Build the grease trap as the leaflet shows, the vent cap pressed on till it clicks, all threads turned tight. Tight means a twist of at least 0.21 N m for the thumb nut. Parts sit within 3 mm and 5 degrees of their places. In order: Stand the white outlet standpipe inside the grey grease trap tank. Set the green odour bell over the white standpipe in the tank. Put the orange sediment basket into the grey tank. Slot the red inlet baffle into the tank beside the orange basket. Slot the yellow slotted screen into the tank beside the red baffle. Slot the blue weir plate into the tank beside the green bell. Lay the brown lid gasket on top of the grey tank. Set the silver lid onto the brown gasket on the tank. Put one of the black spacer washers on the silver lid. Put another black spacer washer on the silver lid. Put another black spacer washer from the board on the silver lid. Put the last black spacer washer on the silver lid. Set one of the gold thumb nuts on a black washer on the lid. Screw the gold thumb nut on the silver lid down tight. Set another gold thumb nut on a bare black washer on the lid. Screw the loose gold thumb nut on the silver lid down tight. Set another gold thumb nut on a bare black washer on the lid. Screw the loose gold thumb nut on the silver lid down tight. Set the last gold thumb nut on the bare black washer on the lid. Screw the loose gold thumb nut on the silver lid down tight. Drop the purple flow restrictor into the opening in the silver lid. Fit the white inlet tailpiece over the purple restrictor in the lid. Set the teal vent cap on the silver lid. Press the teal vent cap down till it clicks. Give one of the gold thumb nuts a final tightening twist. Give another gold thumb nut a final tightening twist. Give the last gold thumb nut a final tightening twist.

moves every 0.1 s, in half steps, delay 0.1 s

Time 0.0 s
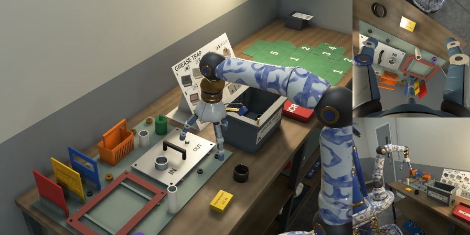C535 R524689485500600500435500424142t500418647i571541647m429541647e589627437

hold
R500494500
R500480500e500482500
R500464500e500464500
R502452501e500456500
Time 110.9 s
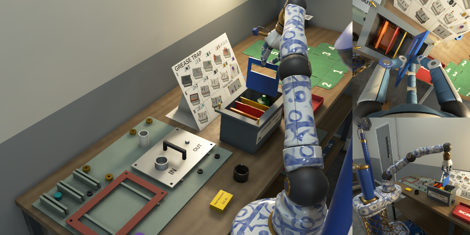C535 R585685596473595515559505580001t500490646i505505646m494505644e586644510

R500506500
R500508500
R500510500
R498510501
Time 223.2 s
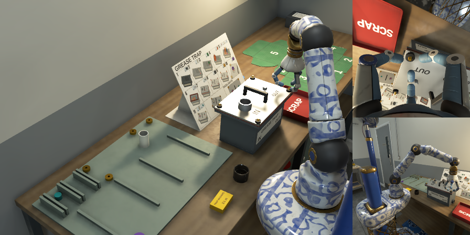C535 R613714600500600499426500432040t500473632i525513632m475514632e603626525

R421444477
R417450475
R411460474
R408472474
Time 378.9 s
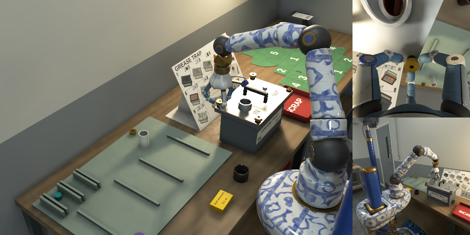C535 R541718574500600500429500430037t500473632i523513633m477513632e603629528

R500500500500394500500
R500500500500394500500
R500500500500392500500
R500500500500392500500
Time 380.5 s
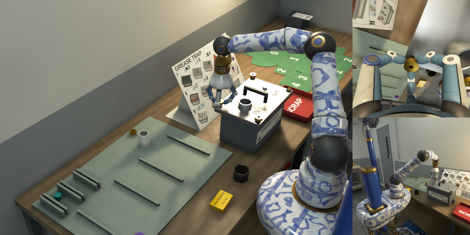C535 R541718574501600500569499428025t500479632i518510632m482510632e612639538

R499496498500538500500t500513492i483491488m515491489
R499496498500566500500i484493489
R500496497500590500500t500509494i486494491m512492492
R499496498500602500500t500510494i485494490m513491491
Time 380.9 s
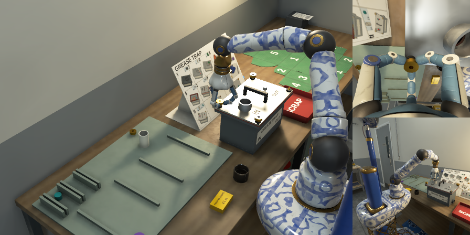C535 R541718574501600499536499407022t500481631i518508631m484510631e611637536

R499496498500606500500t500511493i484493489m513491490
R499496498500606500500e483480480
R499496498500604500500
R499496498500606500500
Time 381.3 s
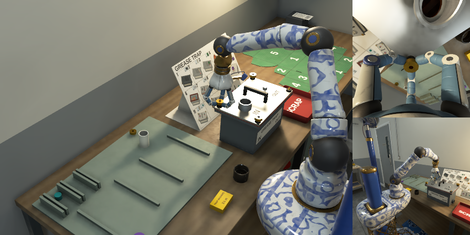C535 R541718574500600499460499408022t500480631i517508631m484510631e607632532

R499496498500606500500
R499496498500604500500
R499496498499604498500
R499496498499606498500e482490485
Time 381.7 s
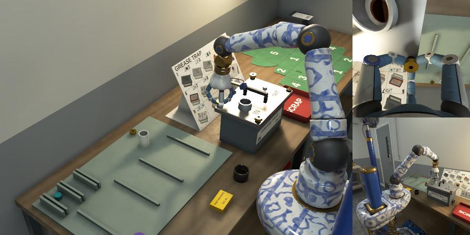C535 R541718574500600500407500463022t500480631i517508631m484509631e602628527

R500496500500606500500
R500496500500604500500
R499496498500606500500
R499496498500606500500
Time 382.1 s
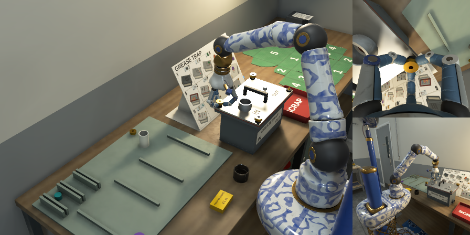C535 R541718574500600499409500541022t500480631i517508631m483509631e598626523

R500496497500604500500
R500496497500606500500i484494490m514490490
R500496500500604500500e488496489
R500496500500604500500
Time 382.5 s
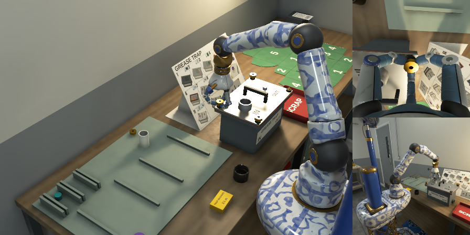C535 R541718574500600500465500594022t500481631i516509631m483509631e593624519

R502496499500604500500
R500496497500606500500
R500496497500604500500
R500496497500604500500
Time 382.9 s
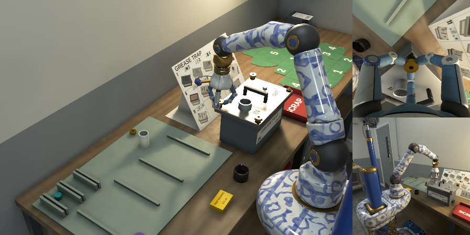C535 R541718574500600500541500591022t500481631i516510631m483509631e590623517

R500496497500606500500
R500496497500606500500
R500496497500606500500e489498491
R500496497500604500500
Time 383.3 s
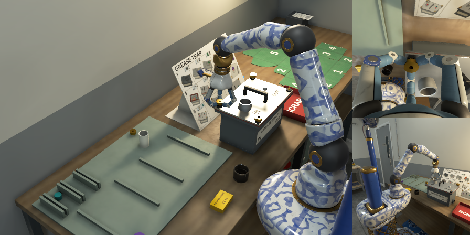C535 R541718574500600500594500535022t500481631i516510631m483509631e586623514

R500496497500604500500t500511492i485492488
R500496497500606500500
R499496496500598500500
R498496497500562500500
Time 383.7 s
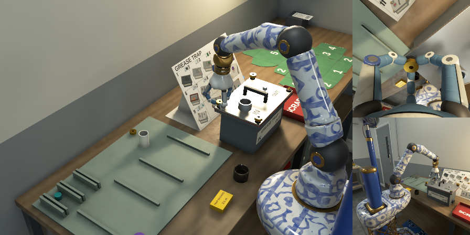C535 R541718574500600500591500459022t500481631i516509631m483509631e583623512

hold
hold
hold
R499500498500500500500
hold
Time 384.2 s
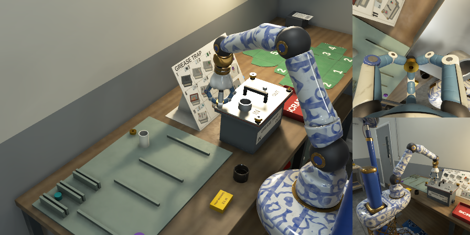C535 R541718574500600500582500443022t500481631i517509631m483509631e582623511

R499498498
hold
Rt500507496i490495494m509494494
R498496497500496500500t500501499i498499499m502499499
R498496497500492500500t500499500i501500500m499500500
R498496497500484500500t500499500m499500500
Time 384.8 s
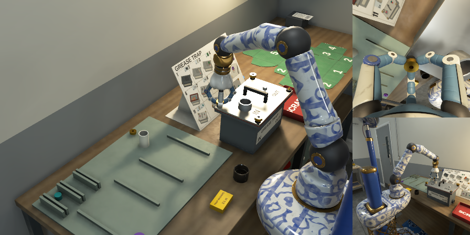C535 R541718574500600500582500443024t500480632i518510632m483510632e582623511

R499498498502464499500t500498499i500500499m498500499
R502500499502430499500t500498499i501500499m498501500
R502500499500402500500t500495500i503502499m496503500
R500500500500392500500i504502500m496503501
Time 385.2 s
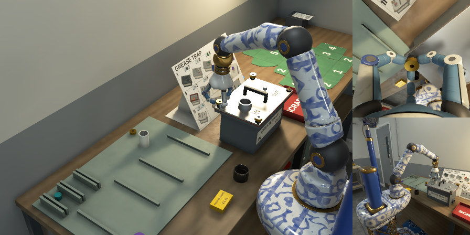C535 R541718573500600500597500478029t500477631i520511632m480511631e583623511

R500500500500394500500t500497501i504502501
R500500500500394500500i502501501
R500500500500392500500t500499501
R500500500500394500500e520502515
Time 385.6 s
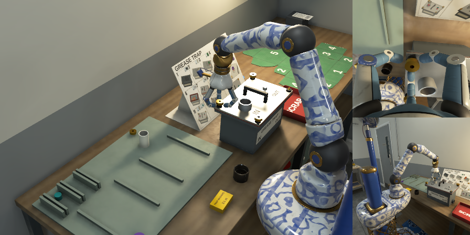C535 R541718573500600500584500555037t500473632i524513632m477513632e586623514

R500500500500392500500
R500498500500392500500
R500498500500394500500
R500500500500394500500
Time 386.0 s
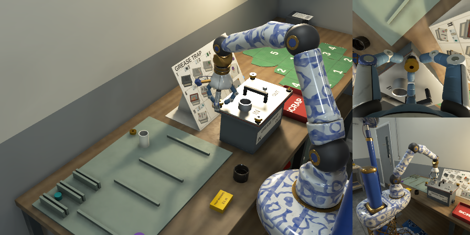C535 R541718573500600499518500598038t500473633i524513632m477513632e590623517

R500500500500394500500
R500500500500392500500e523506516
R500500500500392500500
R501500502500392500500
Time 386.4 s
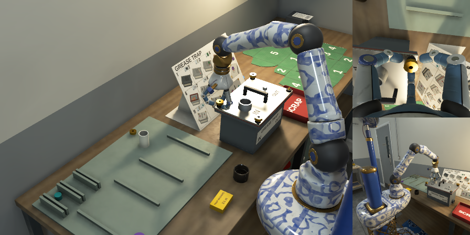C535 R541718573500600500442501581038t500473633i524513632m477513632e593624520

R500498500500394500500
R500500497500394500500
R502500499500394500500
R500500500500394500500e525512522
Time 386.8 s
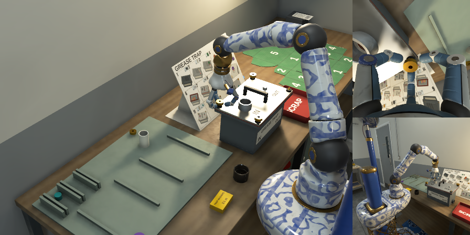C535 R541718573500600500401500515038t500473633i524513632m477513632e597626523

R500500500500394500500
R501500502500392500500
R500500500500392500500
R500500500500394500500
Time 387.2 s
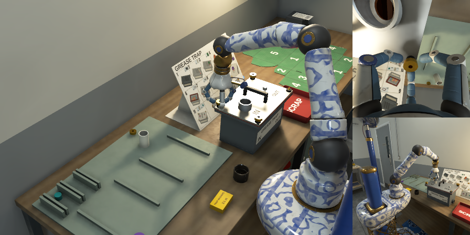C535 R541718573500600500421500439038t500473633i524513632m477513632e602628527

R500500500500394500500
R500500500500392500500e524520524
R500500500500392500500
R500500500500392500500
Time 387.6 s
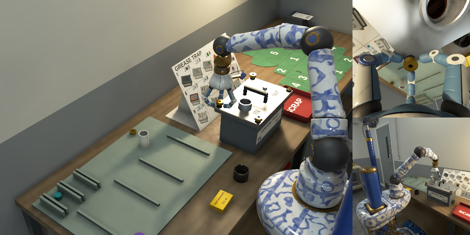C535 R541718573500600500488500401038t500473633i524513632m477513632e606632532

R499500498500394500500
R500500500500394500500
R503500500500410500500e519524521
R500498500500450500500
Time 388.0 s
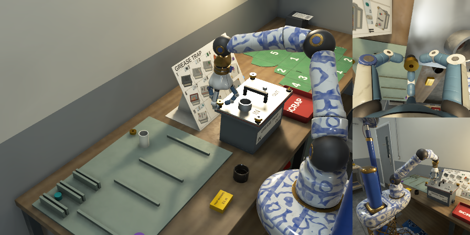C535 R541718573501600500562499422038t500473633i524513632m477513632e610636536

hold
hold
hold
R501502502t500505500i496498501m503498501
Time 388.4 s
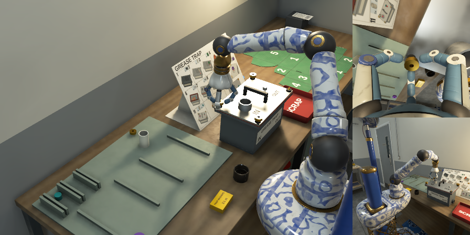C535 R541717573501600500572499431038t500473633i524513632m477513632e612638538

R503502500500504500500t500511500i492495501m508496501
R503500500500506500500t500511500i490494500m510495500
R500500500500512500500t500502498i495498497m505498497
R499500498500524500500t500506494i490495491m509495492
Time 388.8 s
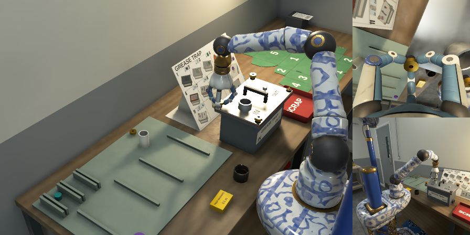C535 R541718574501600500570499429024t500480634i518510634m483510634e612638538

R500500500500538500500t500511490i484491485m515491486
R500498500500566500500t500512492i483490487m514490488
R500496500500592500500t500507496i489493493m509493494
R502494499500602500500
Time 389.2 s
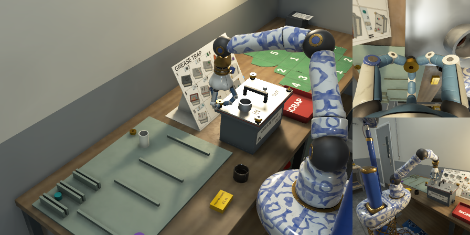C535 R541718574501600500537499407022t500481631i517510631m485510630e610636536

R500496500500604500500t500509495i488492491m510492492
R500496500500604500500t500510493i486491489m513490490e483482480
R500496500500604500500t500511493i485491488m513490489
R502496499500604500500
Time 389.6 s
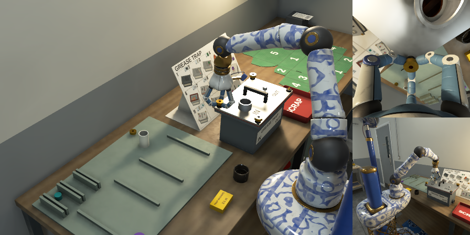C535 R541718574500600499461500408022t500480631i517510631m484510631e606631531

R502496499500604500500i485491489
R502496499500606500500
R502496499500606500500e483488483
R502496499500606500500
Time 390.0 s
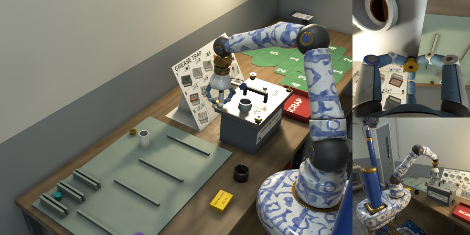C535 R541718574500600500407500463022t500480631i517510631m484510631e601628526

R502496499500606500500
R502496499500606500500
R502496499500606500500
R500496497500606500500
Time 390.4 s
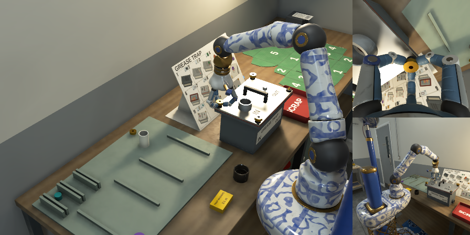C535 R541718574500600500408500540022t500480631i517510631m484510631e597626523

R500496497498606501500
R500496497498606501500e488494489
R500496497500604500500
R500496497500604500500i486490489m512489490
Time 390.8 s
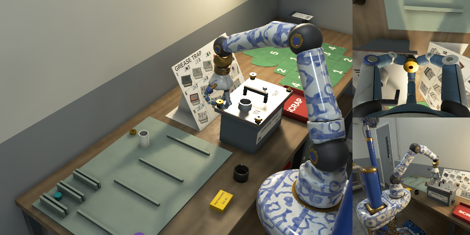C535 R541718574500600499464501593022t500480631i517510631m484510631e593624520

R500496497500606500500
R500496497500606500500
R500496497500606500500
R499496498500606500500
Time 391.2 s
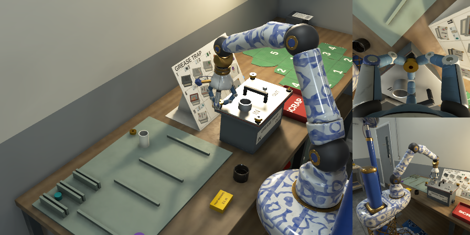C535 R541718574500600499541501591022t500480631i517510631m484509631e589623517

R499496498500606500500e488498489
R499496498500606500500
R499496498500604500500
R499496498499604498500
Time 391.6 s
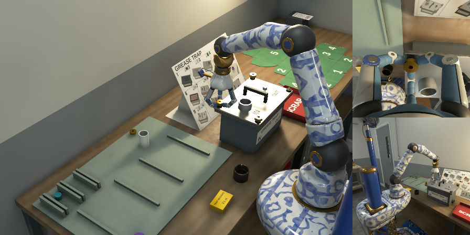C535 R541718574500600499594501534022t500480631i517510631m484509631e586623514

R499496498499606498500
R497496500502606499500
R497496500502598499500
R498496501500562500500e496500498
